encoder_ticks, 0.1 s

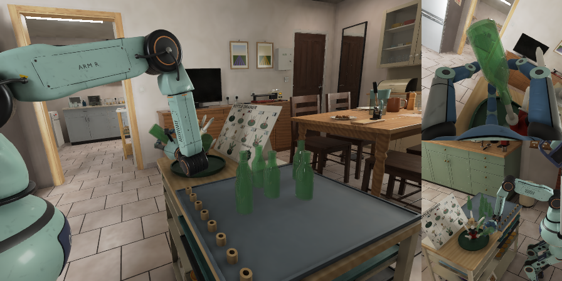R joints -2 60 102 -81 -96 103, 442 266 149, 10 99 14, 99 -9 -7, 50, tips 0 -30 145, 34 20 147, -25 15 146. Torso joints 232. Base. Camera 70 -529 344, 59 77 -23, 78 -62 -6
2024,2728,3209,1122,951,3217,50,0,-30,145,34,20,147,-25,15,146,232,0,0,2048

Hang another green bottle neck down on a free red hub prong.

2031,2764,3153,1119,952,3238,35,1,-23,143,12,8,139,-14,16,142,232,0,0,2048
